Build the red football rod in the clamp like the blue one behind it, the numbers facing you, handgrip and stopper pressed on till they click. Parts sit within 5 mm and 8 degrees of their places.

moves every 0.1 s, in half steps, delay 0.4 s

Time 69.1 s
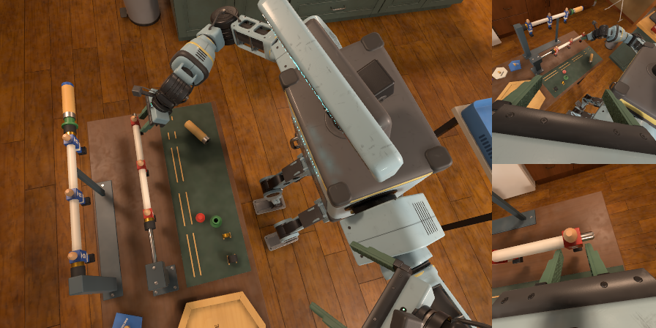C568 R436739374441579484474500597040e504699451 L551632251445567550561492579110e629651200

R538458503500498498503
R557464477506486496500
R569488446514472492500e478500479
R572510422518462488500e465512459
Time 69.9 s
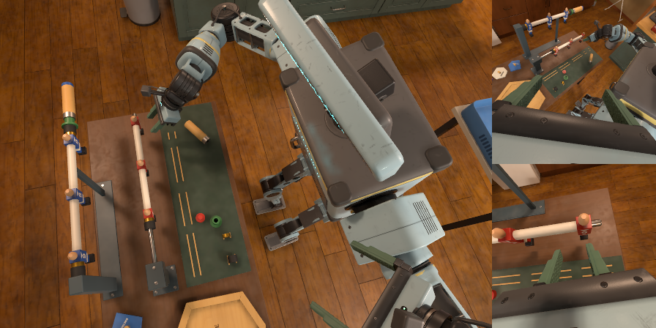C568 R447733369445581482464496593043e503697451 L551632252445567550561492579110e629651200

R568524414512456490500
R568524414510456492500e472518427
R568524414508454492500e476516425
R568524414508454492500e480516422
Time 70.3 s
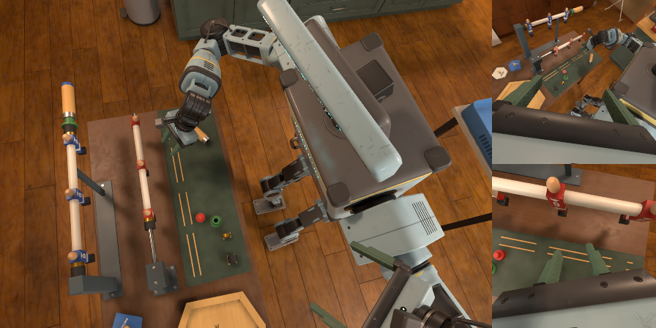C568 R461737352456587478439489579043e495702438 L551632252445567550561492579110e629651200

R570524414506454492500e484516420
R568524414504454494500
R570524414502454494500
R570522414500454494500
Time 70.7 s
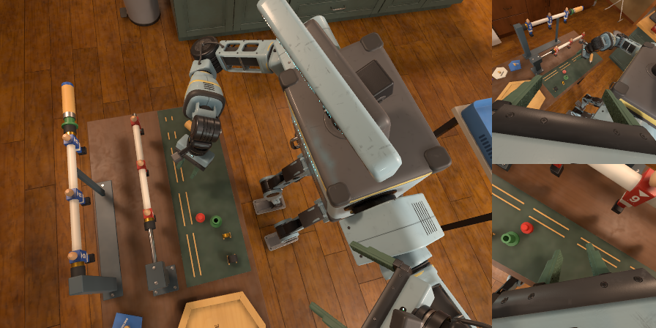C568 R478743331472592473414488549043e489707422 L551632252445567550561492579110e629651200

R568522416500454494500
R564522419498456496500
R556518429496462496500
R543514447496472498500
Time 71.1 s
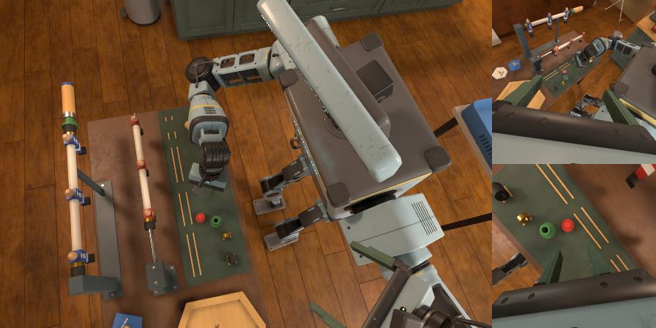C568 R493748312486594469402491516043e487711404 L551632252445567550561492579110e629651200

R529510465498480498500
R514504482
R504500494498498500500
hold
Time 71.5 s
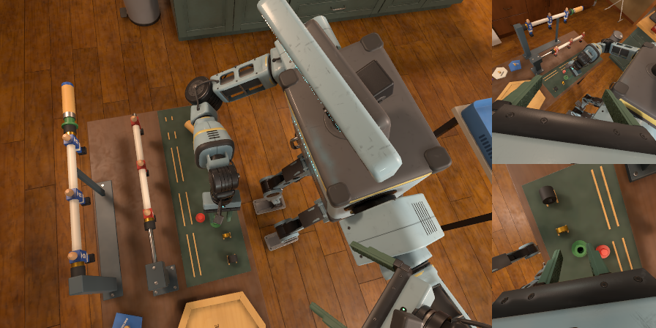C568 R507753295500594466402494483043e488713388 L551632251445567550561492579110e629651200

hold
R500518494
R502536488
R504542486
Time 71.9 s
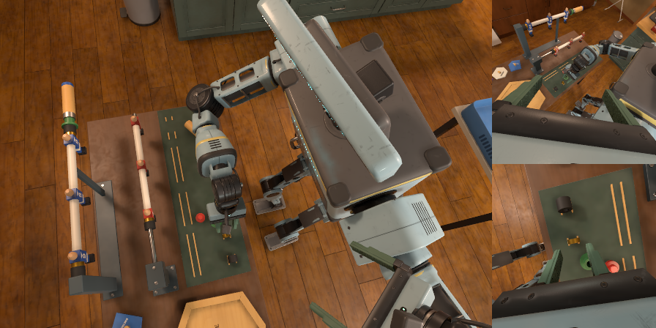C568 R511754290504594465403495474043e489714383 L551632251445567550561492579110e629651200

R502536488
R500532488
R502528490
R502516494
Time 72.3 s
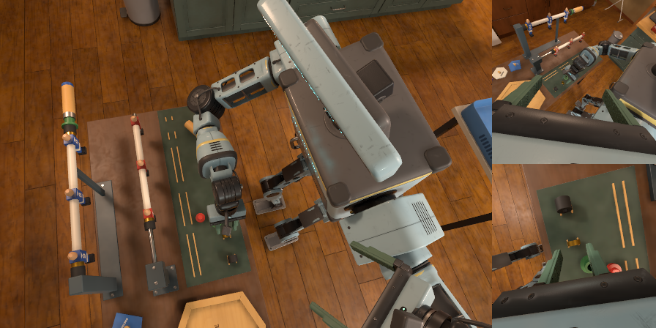C568 R511758289504594465403495475043e490715383 L551632252445567550561492579110e629651200

R500504498
hold
R498500500500500500460
R500500500500500500460
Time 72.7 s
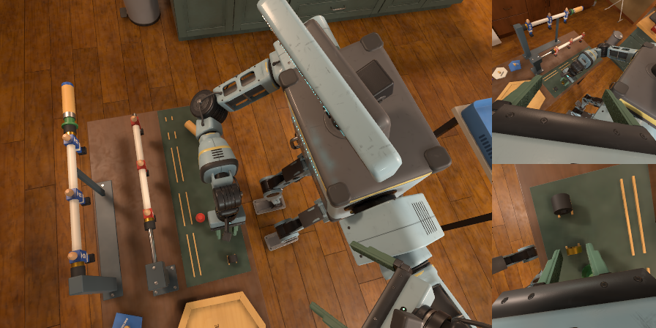C568 R512765286504594465403495475043e492718381 L551632252445567550561492579110e629651200

R500500500500500500462
hold
hold
hold
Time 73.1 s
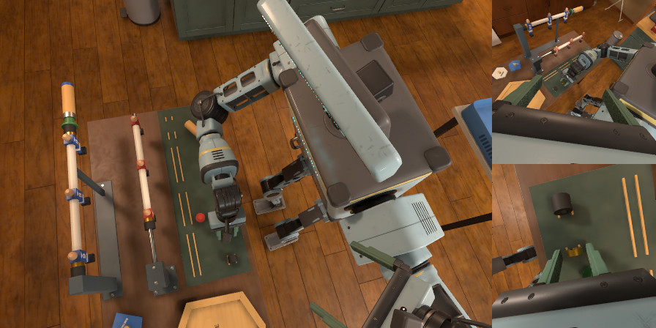C568 R512766286504594465403495475043e493718381 L551632252445567550561492579110e629651200

R500470502
R496442508
R481436534
R467446561500500502500
R456454581
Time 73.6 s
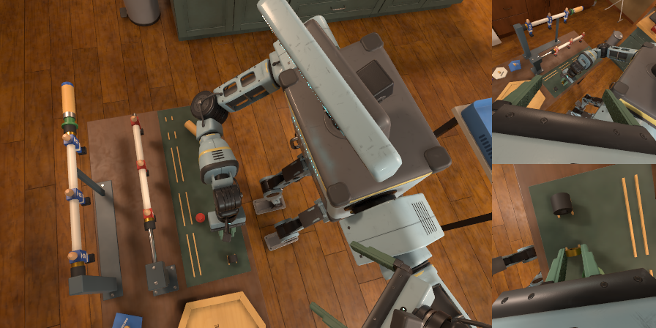C568 R512766286504594465403495475026e493718381 L551632252445567550561492579110e629651200

R452460589500500502500
R452464589500500502500
R452466589500500502500
R450466589500500502500
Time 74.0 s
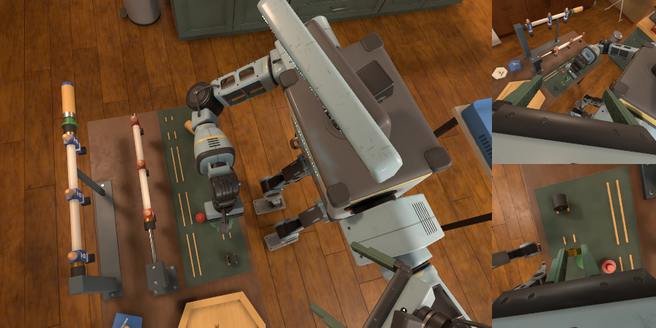C568 R508754293503593465403494475026e488713387 L551632251445566550561492579110e629651200

R450464591500500504500
R450464591
R452466589500500502500e520456590
R452466589500500502500e526454589
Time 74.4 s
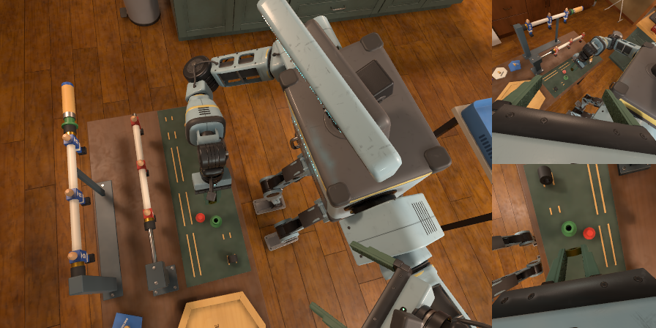C568 R497745313501593464404492475026e485707408 L551632252445566550561492579110e629651200

R450464591500500504500
R448466591
R448468589498500502500
R442474589498500504500
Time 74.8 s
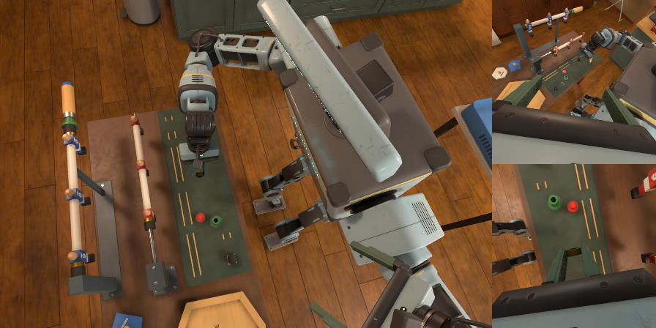C568 R487739330499593464404490475026e488699429 L551632252445566550561492579110e629651200

R438480587
R434488584500500504500
R428498580
R422508574500500504500
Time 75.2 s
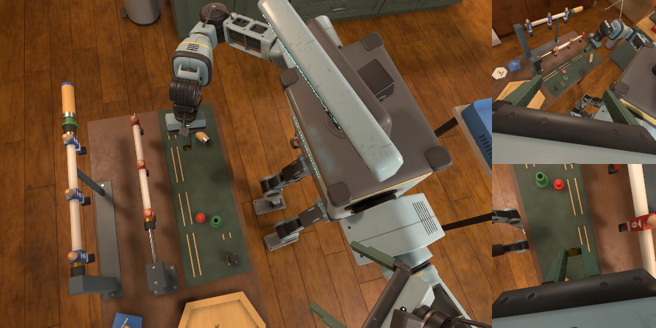C568 R476731350498593464404488474026e497690446 L551632252445567550561492579110e629651200

R418518570
R414528564500500504500
R413532556
R419532544500500504500e480508482
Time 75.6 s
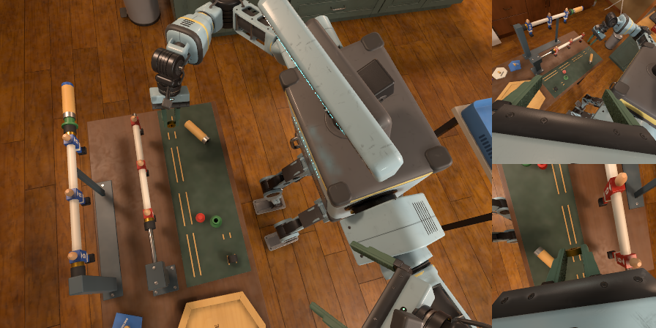C568 R460728371495593463405485474026e504685456 L551632252445567550561492579110e629651200

R427528528
R442518503
R456508481
R478504481502500502500
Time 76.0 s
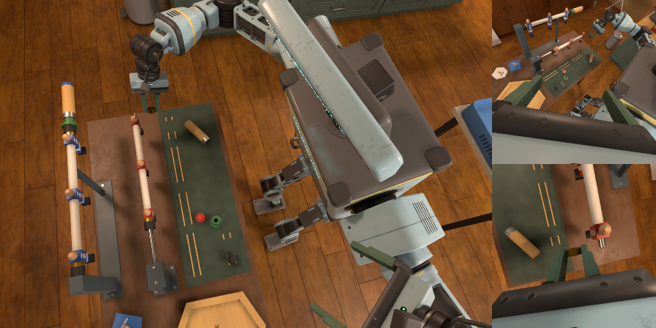C568 R442733385494592462405483474026e504686456 L551632252445567550561492579110e629651200

hold
hold
hold
R500500496
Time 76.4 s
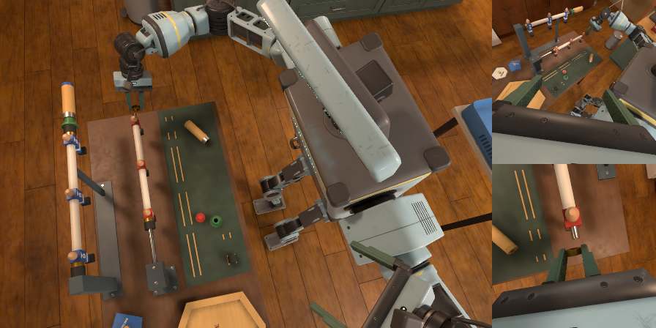C568 R430738387493592462405482474026e498688449 L551632252445567550561492579110e629651200

R500500490
R502500488
R504500490
R502500490
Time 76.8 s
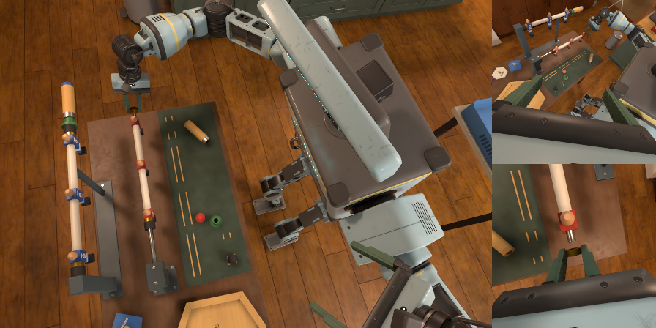C568 R428738386492592463405481474026e497688448 L551632252445567550561492579110e629651200

R502500490
R502498488
R504498488
R502500492
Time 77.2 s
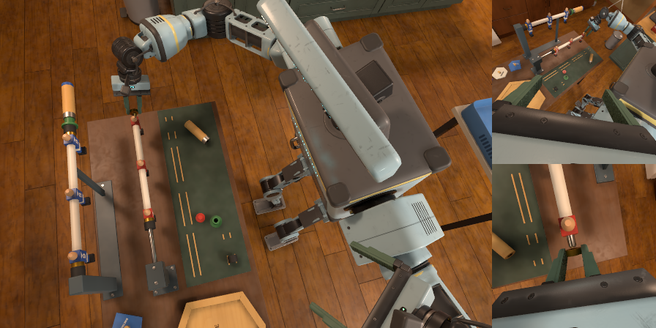C568 R428738383492592463405481474026e497689447 L551632252445567550561492579110e629651200

hold
hold
hold
R504500488
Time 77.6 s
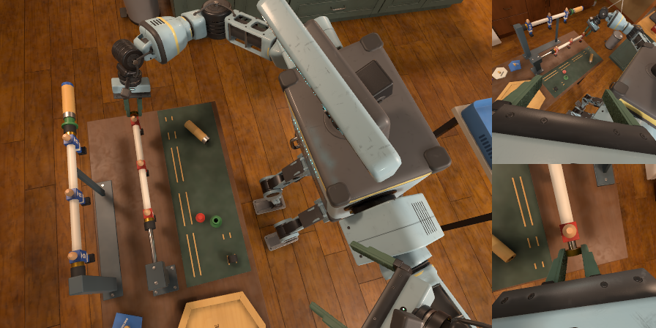C568 R429738381492592463405481474026e496689447 L551632252445567550561492579110e629651200

R507500476
R507500472
R507500474500500500515
R504500484
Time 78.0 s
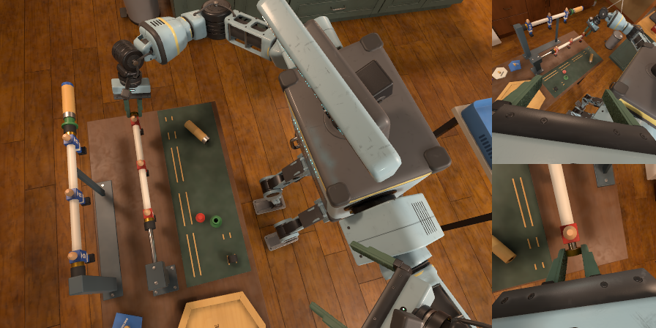C568 R429738381492592463405481474026e496689447 L551632252445567550561492579110e629651200

hold
hold
hold
hold
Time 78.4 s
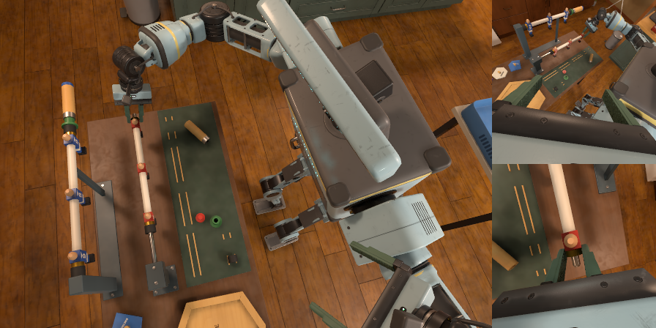C568 R431738375492592463405481474036e495690445 L551632252445567550561492579110e629651200

hold
hold
R504472510
R512444516500500500506
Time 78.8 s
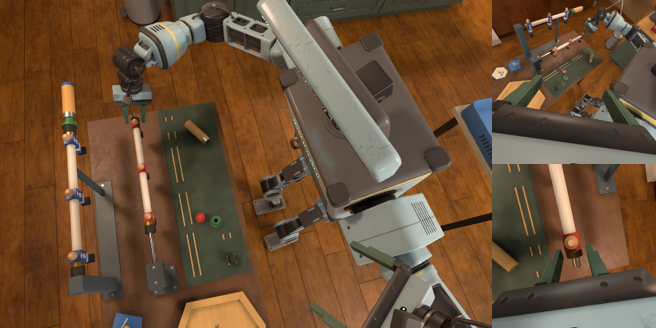C568 R431738375492592463405481474041e495690445 L551632252445567550561492579110e629651200

R530424505
R552420483500500498500
R563416471500500496500
R567420466
R569430458500500496500
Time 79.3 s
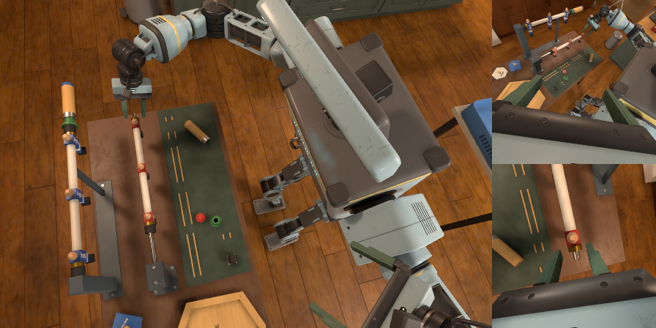C568 R431732377492592463405481474043e496688446 L550632252445567550561492579110e629651200

R571442448500500496500e488478490
R574460436500500496500
R576474426500500496500
R574490422500498496500
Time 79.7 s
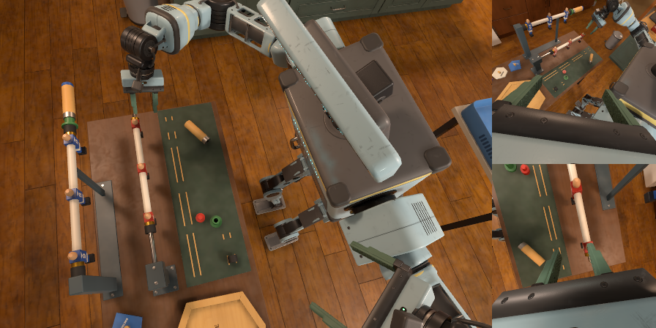C568 R446712371493593463405482475047e497682449 L551632252445567550561492579110e629651200

R570500420502498496500
R568510416
R566516414500500498500
R566518416500500496500
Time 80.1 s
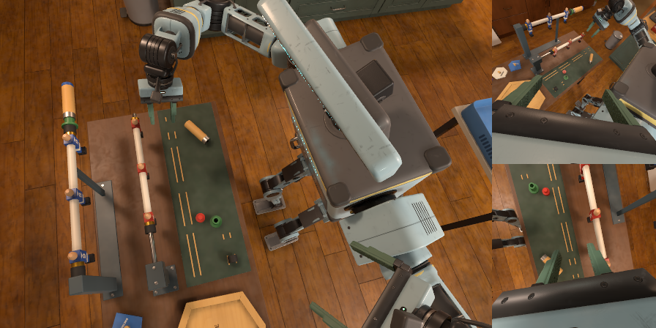C568 R460704358495593463404485475047e493679445 L551632252445567550561492579110e629651200

R566520416e470506425
R566522416500500498500
R566520416500500498500
R564520415500500496500
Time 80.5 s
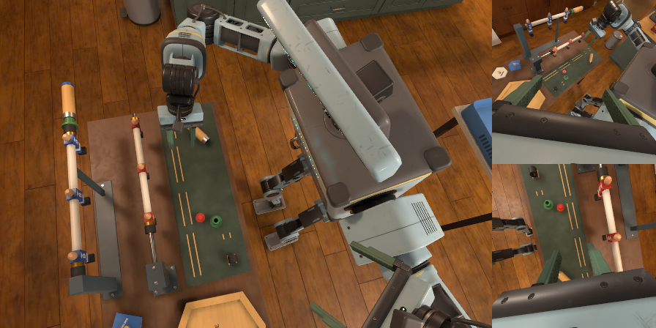C568 R477706338497593464404487474047e486681433 L551632252445567550561492579110e629651200

R562520415
R562526415500500498500
R560534417500500498500
R556544417500500496500
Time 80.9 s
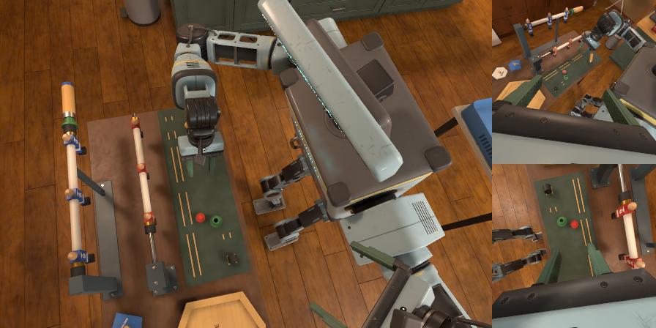C568 R492711320499593464404489474047e479683414 L551632252445567550561492579110e629651200

R550552419
R540562423500500498500
R534572429500500498500
R526580435
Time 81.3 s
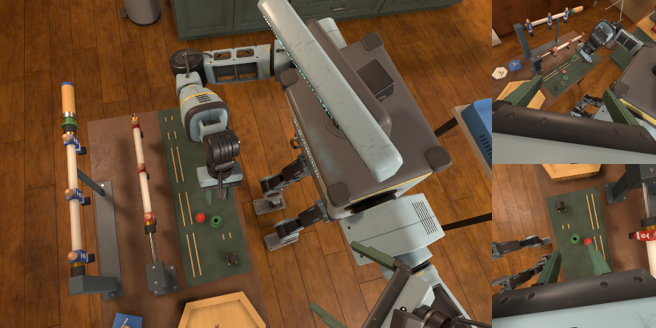C568 R504716304500594465404490474047e478686393 L551632252445567550561492579110e629651200

R519584438498500498500
R511586444
R505586452500500498500
R503570464
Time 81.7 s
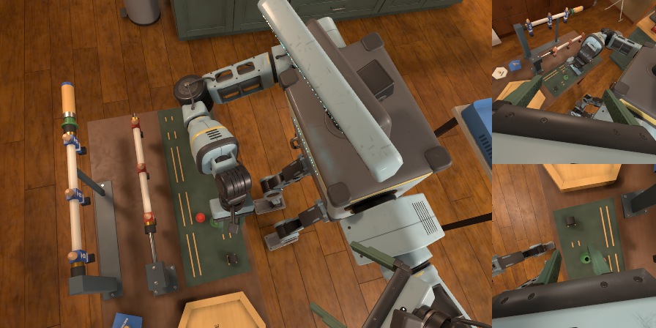C568 R514731285502594465404493474047e482693375 L551632252445567550561492579110e629651200

R501550476
R498526488
hold
hold
